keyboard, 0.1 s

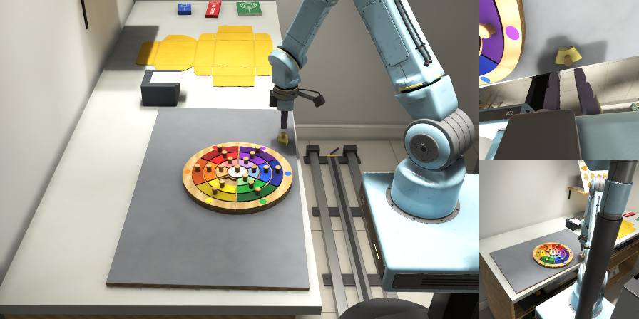R 123 778 1251, 0 100 0, 5 0 100, 21. Base. Camera 859, 0 58 81, 100 0 0

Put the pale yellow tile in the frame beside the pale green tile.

> f2 w1
